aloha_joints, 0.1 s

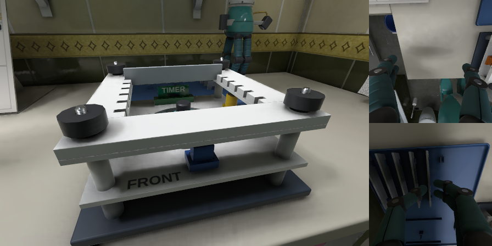R joints 107 56 -71 75 89 -89 -142, 620 -203 789, -1 0 -100, -100 -8 1, 12, tips 0 -15 145, 12 14 147, -12 14 146. L joints 75 82 -18 131 -76 111 -21, 382 269 904, 0 0 -100, 0 -100 0, 126, tips 0 75 145, 12 -74 147, -12 -74 147. Torso joints 345. Base. Head -8 29. Camera 180 -12 891, 86 -12 -49, -14 -99 0
[1.317, 1.431, -0.313, 2.284, -1.323, 1.932, -0.367, 1.00, 0.000, 0.075, 0.145, 0.012, -0.074, 0.147, -0.012, -0.074, 0.147, 1.860, 0.980, -1.237, 1.312, 1.553, -1.548, -2.478, 0.09, 0.000, -0.015, 0.145, 0.012, 0.014, 0.147, -0.012, 0.014, 0.146, 0.345, 0.000, 0.000, 0.000, -0.138, 0.511]

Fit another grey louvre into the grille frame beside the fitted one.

[1.317, 1.431, -0.313, 2.284, -1.323, 1.932, -0.367, 1.00, 0.000, 0.075, 0.145, 0.012, -0.074, 0.147, -0.012, -0.074, 0.147, 1.857, 0.978, -1.238, 1.306, 1.551, -1.544, -2.481, 0.09, 0.000, -0.015, 0.145, 0.012, 0.013, 0.147, -0.012, 0.014, 0.146, 0.345, 0.000, 0.000, 0.000, -0.138, 0.511]
